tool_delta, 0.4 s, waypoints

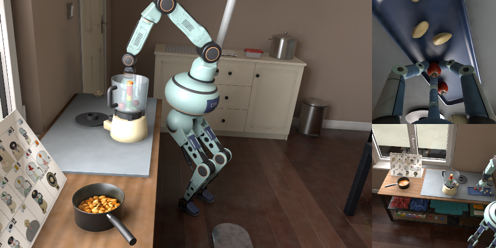R -270 660 1788, -1 100 0, 60 0 -80, 24, tips 0 -20 146, 18 10 146, -18 10 146. Base. Camera 694, 3 39 92, 100 -9 0

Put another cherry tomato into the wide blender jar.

R499502472500501500485t500505498i494497497m506497497 B500500500
